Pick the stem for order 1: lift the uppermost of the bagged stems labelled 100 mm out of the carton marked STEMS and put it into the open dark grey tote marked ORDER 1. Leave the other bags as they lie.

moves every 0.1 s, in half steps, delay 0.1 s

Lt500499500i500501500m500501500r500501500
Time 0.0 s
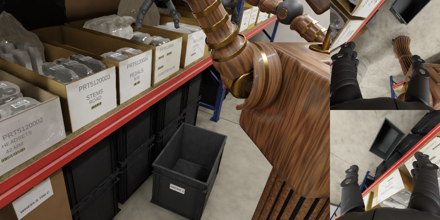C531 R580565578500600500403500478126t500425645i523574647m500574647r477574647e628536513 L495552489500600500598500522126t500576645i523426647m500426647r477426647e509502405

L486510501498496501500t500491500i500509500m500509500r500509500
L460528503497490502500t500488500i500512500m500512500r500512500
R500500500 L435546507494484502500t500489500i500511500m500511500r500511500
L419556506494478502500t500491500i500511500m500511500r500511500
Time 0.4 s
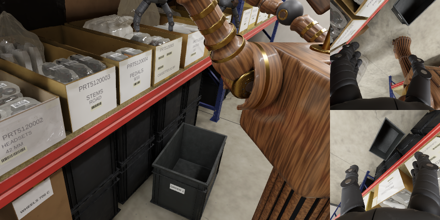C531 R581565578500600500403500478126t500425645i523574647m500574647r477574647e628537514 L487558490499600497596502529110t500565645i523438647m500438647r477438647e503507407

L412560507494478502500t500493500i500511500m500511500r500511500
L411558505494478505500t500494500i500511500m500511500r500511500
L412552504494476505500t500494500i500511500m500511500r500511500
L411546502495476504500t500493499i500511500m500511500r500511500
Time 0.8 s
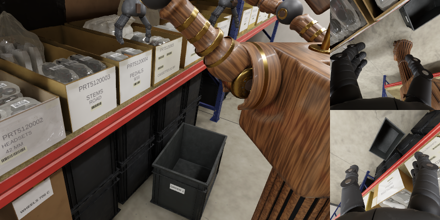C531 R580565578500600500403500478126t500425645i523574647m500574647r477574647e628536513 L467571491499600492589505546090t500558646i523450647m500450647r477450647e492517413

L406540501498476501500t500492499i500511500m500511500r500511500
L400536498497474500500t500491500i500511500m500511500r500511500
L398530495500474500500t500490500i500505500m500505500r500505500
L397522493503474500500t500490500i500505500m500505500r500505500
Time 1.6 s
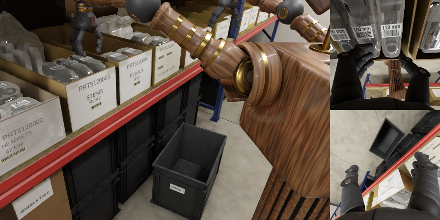C531 R580565578500600500403500478126t500425645i523574647m500574647r477574647e629536513 L423583488503600494564503577058t500540645i523465647m500465647r477465647e485529434

L422508484508478504500t500493499i500503499m500503499r500503499
L435504484508482507500t500498500i500498500m500498500r500498500
L453500488505488506500t500499500
L478498494502494503500
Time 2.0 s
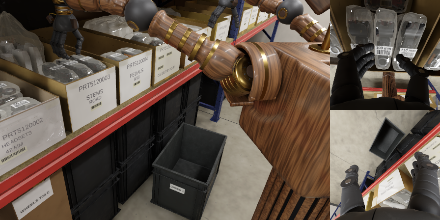C531 R580565578500600500403500478126t500425645i523574647m500574647r477574647e629536513 L408584484501600499552500585052t500536645i523466646m500466646r477466646e483539445

hold
L501498502501500502500
hold
hold
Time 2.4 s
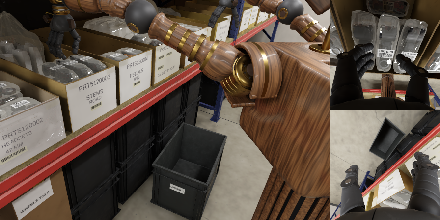C531 R581565578500600500402500478126t500425645i523574647m500574647r477574647e629536513 L407584485500600500552500586053t500536645i523465646m500465646r477465646e483539445

L500512500500502500500
L501528504500504500500
L501540504500504500500
L501546502
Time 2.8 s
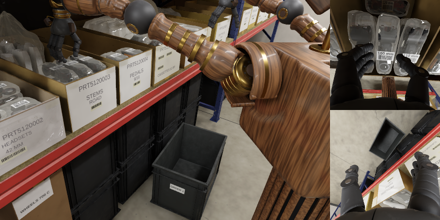C531 R580565578500600500403500478126t500425645i523574647m500574647r477574647e629536513 L407590485500600500554500584053t500536645i523465646m500465646r477465646e482539443

L499544498
L499540498
L502536499
L503530500
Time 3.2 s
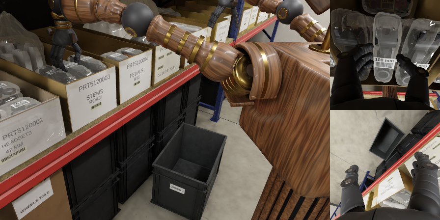C531 R580565579500600500402500478126t500425645i523574647m500574647r477574647e629535513 L407599486500600500554500584054t500536645i523465646m500465646r477465646e481541441

R502496496 L502518496
R499496496 L500506493
R494500499 L496504495
Lm500501500
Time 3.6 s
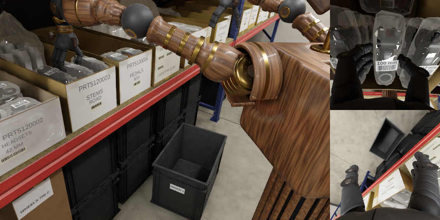C531 R581565578500600500402500478126t500425645i523574647m500574647r477574647e629535513 L408601486500600501554500584055t500537645i523465646m500464646r477465646e480541440

L497504500
hold
R502496496 L502498496t500499500
R503498500 L501500502t500495500i500505500m500505500r500505500
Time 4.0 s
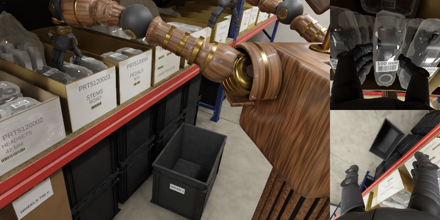C531 R580565577500600500403500478126t500425645i523574647m500574647r477574647e628536513 L407601484500600501554499584055t500537645i523465646m500465646r477465646e480541439

L501502504
R501502504 L501502504i500505500m500505500r500505500
Lt500501500i500505500m500505500r500505500
Lt500501500i500505500m500505500r500505500
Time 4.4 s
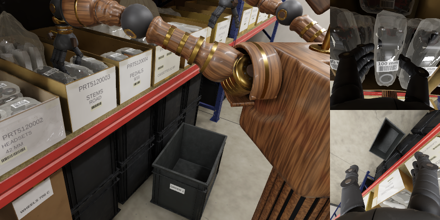C531 R581565578500600500402500478126t500425645i523574647m500574647r477574647e628537514 L408601486500600500554500584051t500537645i523469647m500468647r477468647e480541440

Li500505500m500505500r500505500
L499502498i500505500m500505500r500505500
L499502498t500499500i500505500m500505500r500505500
Li500505500m500505500r500505500
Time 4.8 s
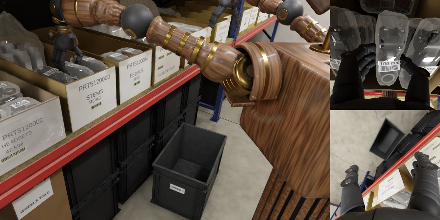C531 R581565578500600500402500478126t500425645i523574647m500574647r477574647e628537514 L407601485500600500554500584051t500540645i523473647m500472647r477472647e480541440

Lt500499500i500506500m500506500r500506500
Lt500499500i500506500m500506500r500506500
Lt500499500i500506500m500506500r500506500
Lt500499500i500507499m500507499r500507499
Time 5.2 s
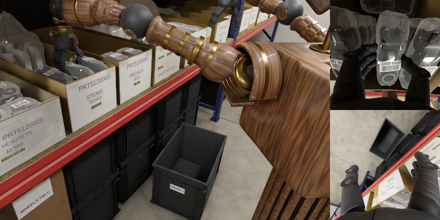C531 R581565578500600500402500478126t500425645i523574647m500574647r477574647e628537514 L407601485500600500554500584049t500542645i523476648m500475647r477476647e480541440

Lt500499500i500507499m500507499r500507499
L501500502t500499500i500507499m500507499r500507499
R500500500 Lt500499500i500507499m500507499r500506499
Lt500499500r500506500
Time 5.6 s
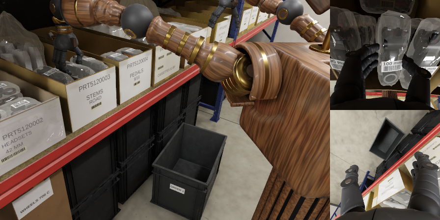C531 R581565578500600500403500478126t500425645i523574647m500574647r477574647e628536513 L407601485500600500554500584048t500545645i523481647m500480647r477481647e480541440

Lt500499500i500507500m500506500r500506500
Lt500499500m500506500r500506500
Lt500499500i500507499m500507499r500508499
Lt500499500i500508499m500508499r500508499
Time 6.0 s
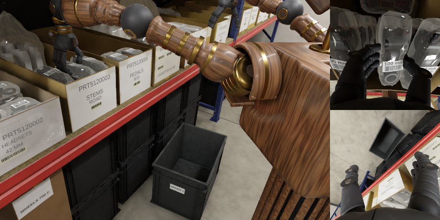C531 R580565578500600500403500478126t500425645i523574647m500574647r477574647e628536514 L407601485500600500554500584047t500547645i523484648m500483648r477484648e480541440

L500502500t500499500i500508499m500508499r500508499
R500498497 L500502497t500499500i500508499m500507499r500508499
L502500496i500508499m500508499r500508499
L501500502t500498500i500508499m500508499r500508499
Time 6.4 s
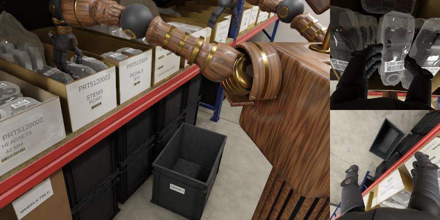C531 R580565578500600500403500478126t500425645i523574647m500574647r477574647e628534513 L407601484500600500554500584046t500551645i523490648m500488648r477489648e480541439

R501502502 L502500506i500508499m500508499r500509499
R501504504 L502500509i500509498m500508498r500509498
L504500505m500509498
L502500499r500507498
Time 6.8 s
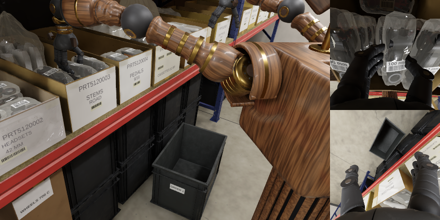C531 R581565578500600500402500478126t500425645i523574647m500574647r477574647e629535513 L408601486500600500554500584043t500553644i523494648m500492648r477494648e480541440

L500500493t500494500i500504498m500504498r500505498
R499500498 Lt500485500i500508496m500507496r500508496
Lt500477499i500511495m500510495r500512494
L501498502t500474498i500513494m500512494r500513493
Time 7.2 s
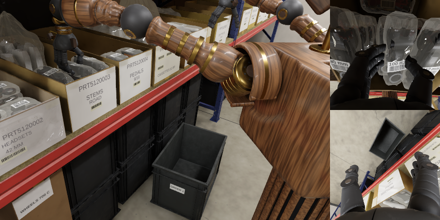C531 R580565578500600500403500478126t500425645i523574647m500574647r477574647e629536513 L407602485500600500554500584037t500550644i523497647m500495647r477496647e480541440

R503498500 Li500511495m500511495r500512494
Lt500479498i500511495m500510496r500512495
Lt500480497i500511495m500510496
Lt500480497m500510496
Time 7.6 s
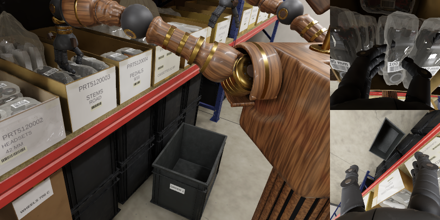C531 R580565578500600500403500478126t500425645i523574647m500574647r477574647e629536513 L407601485500600500554500584027t500543644i523500646m500498646r477499647e480541440

R500500500 Lm500510496r500511495
Lt500480497m500510496
Lm500510496
Lm500510496
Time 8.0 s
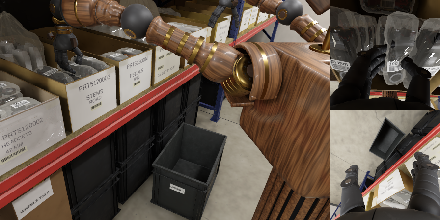C531 R580565578500600500403500478126t500425645i523574647m500574647r477574647e628537514 L407601485500600500554500584023t500541644i523501646m500500646r477500647e480541440

Lt500481497
hold
Lt500481497i500509496
hold
Lt500481497
L501496502
L501486502
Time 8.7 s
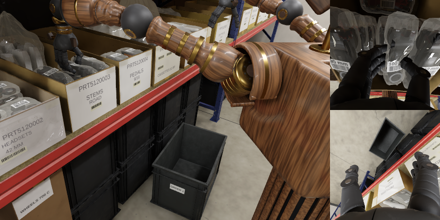C531 R580565578500600500403500478126t500425645i523574647m500574647r477574647e628537514 L407601486500600500554500584022t500540645i523501646m500501646r477501646e480541440

L501474502
L503456500
L503442498
L502434499
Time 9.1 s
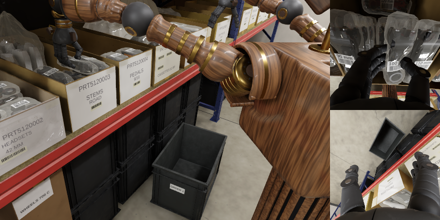C531 R580565578500600500402500478126t500425645i523574647m500574647r477574647e628536513 L407593486500600500554500584021t500539645i523501646m500500646r477501646e482539442

L503438500
L503464500
L500488500
hold
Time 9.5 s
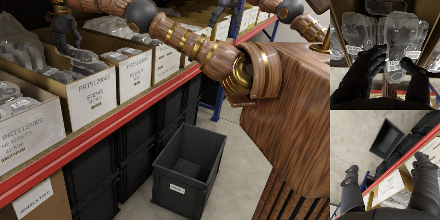C531 R581565578500600500402500478126t500425645i523574647m500574647r477574647e629536513 L408584486500600500554500584021t500539645i523501646m500500646r477501646e483539447

hold
hold
hold
L503498498
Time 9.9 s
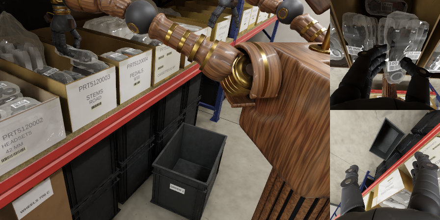C531 R580565578500600500402500478126t500425645i523574647m500574647r477574647e629536513 L407584486500600500554500584021t500539645i523501646m500500646r477501646e483539447

L502498496
hold
hold
hold
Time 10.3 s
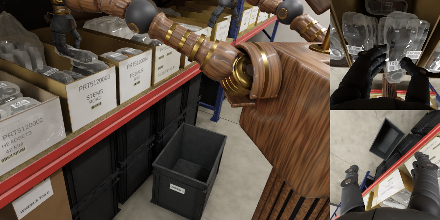C531 R580565578500600500403500478126t500425645i523574647m500574647r477574647e628536513 L408584485500600500554500584021t500539645i523501646m500500646r477502646e483539446

hold
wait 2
L502498499
hold
hold
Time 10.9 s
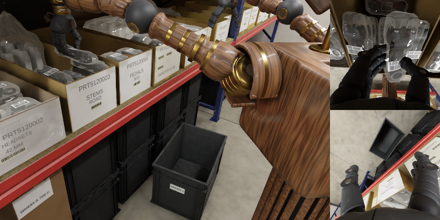C531 R580565578500600500403500478126t500425645i523574647m500574647r477574647e628536513 L408584485500600500554500584021t500539645i523501646m500500646r477502646e483539446

hold
hold
R499502508501500504500t500504500i500496500m500496500r500496500 L524490505505496494500
R497506520503498510500t500512500i500488500m500488500r500488500e506528521 L548484511509494486500
R498508524502498513500e509538521 L566482515512492483500
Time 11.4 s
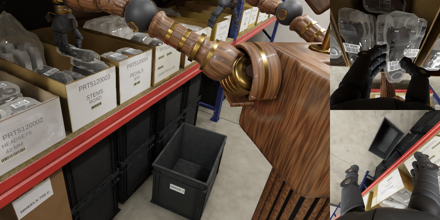C531 R580566580497600501403497477121t500429646i523568647m500568647r477568647e629539515 L412583487505600504552494586021t500539645i523501646m500500646r477502646e483535441

R498508527502498516500t500510499i500490499m500490499r500490499e510536520 L579480518515490484500t500482496
R496510531503498518500t500507499i500490499m500490499r500490499e512530519 L587482519518488481500
R494512532505498519500t500506500i500489500m500489500r500489500e513524518 L595488519517488479500
R493512533505498519500t500506500i500495500m500495500r500495500 L596492520515488481500t500482497
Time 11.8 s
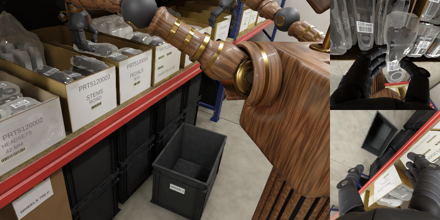C531 R578568587483599503404485476097t500440645i523554646m500554646r477554646e631545520 L432580492517597517542477588020t500538644i523501646m500500646r477502646e482532422

R494512535505498519500t500507500i500494500m500494500r500494500 L597492522515486481500
R495512534506496521500t500508500 L599494525514486482500
R496516531505496519500t500501500i500497500m500497500r500497500 L601498527512488483500
R496518531503496520500t500513500i500491500m500491500r500491500 L599500528511488482500
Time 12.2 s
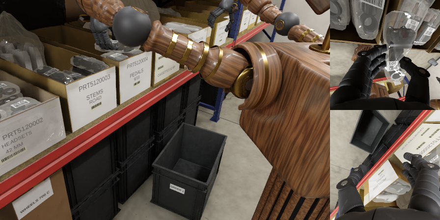C531 R577572594469595505408472472085t500446645i523549646m500549646r477549646e635551523 L454579498527592529529464588020t500538644i523500647m500500646r477502646e479542407

R493518528503496520500t500503499i500499500m500499500r500499500 L597502529509488483500
R493520523503496518500i500499500m500499500r500499500 L594504531508488484500
R493520520503494518500t500499499i500503500m500503500r500503500 L589508535508488484500
R495520516502494519500 L585512536506490485500e483608533
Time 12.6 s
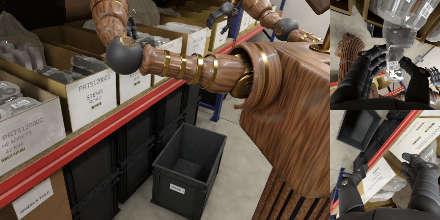C531 R575576600455589506414459468079t500450645i523547646m500547646r477547646e638558527 L475580505534586538516455588020t500538644i523500647m500500646r477502646e475562406

R495518514501494517500 L576514538503490488500e490594543
R496520511499494516500 L572518538503490488500e496580548
R495522506498492514500 L575524546502490486500e502590562
R494524502499490516500 L579532551501488484500e511600577
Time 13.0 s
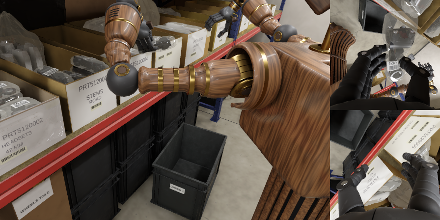C531 R573581602444583503422449464080t500450644i523548646m500548646r477548646e640564529 L492584514539582542505452588020t500537644i523500647m500500646r477502646e474583418

R495528496498488514500 L575536556499488486500e521600584
R495532494495486514500 L572542558498488487500
R496526488494484512500 L570542562499486488500
R495528481493484510500 L569544561499486488500
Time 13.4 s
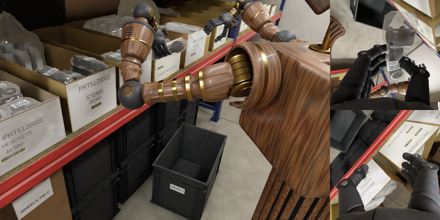C531 R572587601436577494432440458080t500450644i523548646m500548646r477548646e642570530 L509594528543578545491454588019t500537644i523500647m500500646r477503646e481606438

R495526476493484510500 L566546560498488487500
R493526475493484508500 L563548560496488488500
R495526474492482506500 L563548563496486491500
R495526471492482506500 L563548563496486491500
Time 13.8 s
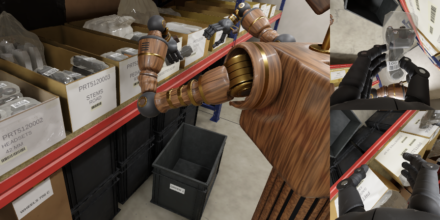C531 R570593595433572481442433454080t500450644i523548646m500548646r477548646e642574530 L523605542545576547478458588019t500537644i523500647m500500646r477503646e497623456

R497524470491482504500 L564548562494486489500
R496526468491482504500 L564548562496484491500
R496522465494484505500 L562548561496484491500
R496524465492484503500 L560548560496486491500
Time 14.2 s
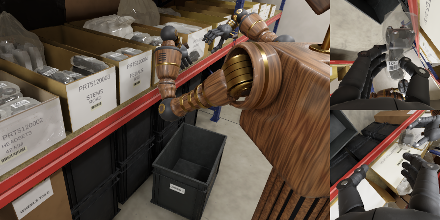C531 R569599588434568468451429451080t500450644i523548646m500548646r477548646e642577530 L537616556545574549465464587019t500537644i523500647m500500646r477503646e519635469

R495520471492484503500 L552540551495488494500
R499514478494488502500 L541530537498490497500
R500508487 L521514517499494498500
R500500493500498500500 L507502502
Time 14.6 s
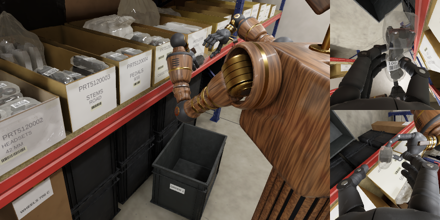C531 R569603584436565460456425450080t500450644i523548646m500548646r477548646e641578529 L546623565545574550458468585019t500537644i523500647m500500646r477503646e532638474

hold
hold
hold
hold
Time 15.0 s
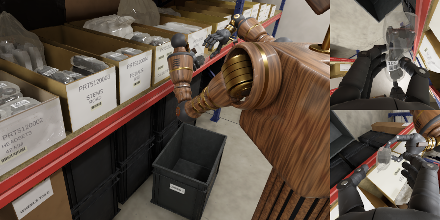C531 R568602583436565459456426449080t500450644i523548646m500548646r477548646e641577529 L546623565545574550457468585019t500537644i523500647m500500646r477503646e532638474

L499498498
L497498500
hold
hold
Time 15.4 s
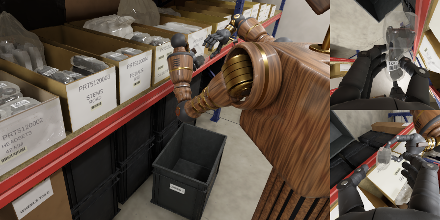C531 R568602583436565459456426449080t500450644i523548646m500548646r477548646e641577529 L546623565545574550458468585019t500537644i523500647m500500646r477503645e532638474

hold
hold
hold
hold
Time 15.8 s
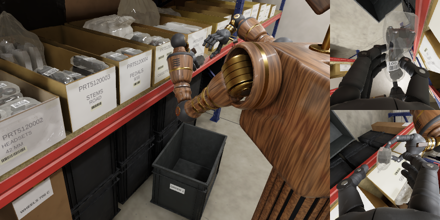C531 R569602583436565459456426449080t500450644i523548646m500548646r477548646e641577529 L546623565545574550458468585019t500537644i523500647m500500646r477503645e532638474

hold
hold
hold
hold
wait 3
